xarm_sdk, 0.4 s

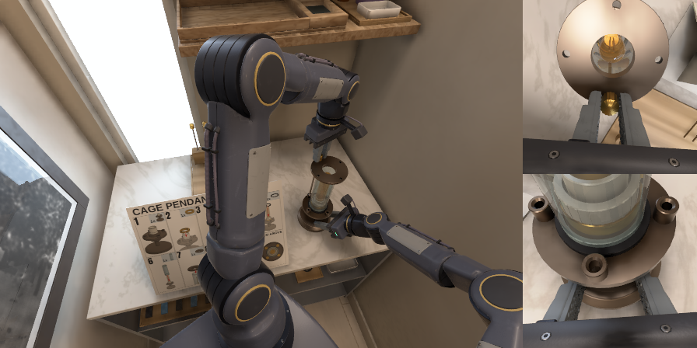R 453 287 767, -8 71 -70, 99 12 0, 50. L 449 366 1028, 0 0 -100, -100 4 0, 17. Base. Head 54 50. Camera 17 63 1541, 38 52 -77, 81 -59 0
right.set_servo_cartesian([453.0, 286.9, 767.5, 180.0, -45.5, 96.6])
right.set_gripper_position(388)
left.set_servo_cartesian([449.3, 366.4, 1028.3, -179.9, -0.1, -92.2])
left.set_gripper_position(132)
base.move(0.0, 0.0, 0.0)
head.move(53.9, 50.0)

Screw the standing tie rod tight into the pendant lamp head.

right.set_servo_cartesian([452.5, 286.7, 759.7, 180.0, -44.8, 96.7])
right.set_gripper_position(387)
left.set_servo_cartesian([450.0, 367.4, 1028.4, -179.9, 0.0, -144.2])
left.set_gripper_position(113)
head.move(53.7, 50.0)
